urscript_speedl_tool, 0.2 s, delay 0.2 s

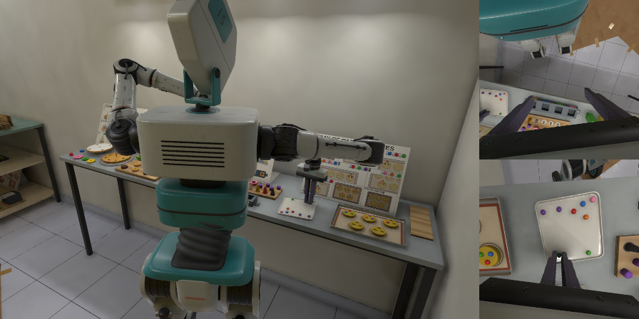R 321 667 1153, 0 100 0, -77 0 63, 12. L -123 444 1077, 0 100 0, -99 0 10, 128. Base. Camera 688, 0 38 93, 100 -1 0

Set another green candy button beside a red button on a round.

speedl(in_tool([-0.018, -0.087, -0.097, 0.00, 0.00, 0.30]), a=5) # right
rq_move(236) # right
speedl(in_tool([0.000, 0.000, 0.000, 0.00, 0.00, 0.00]), a=5) # left
rq_move(0) # left
set_base([0.000, 0.000, 0.00])
